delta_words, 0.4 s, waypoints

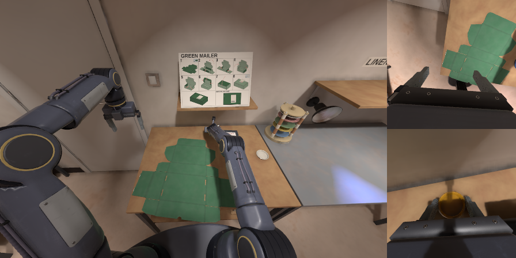R 147 750 796, 7 71 70, 100 0 -9, 66. L -298 395 439, 0 100 0, 99 0 13, 110. Base. Camera 768, 0 68 74, 100 0 0

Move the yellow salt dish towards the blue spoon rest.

R left 4 up 23 near 38 tipaway 0 close 5 L right 0 B500500500
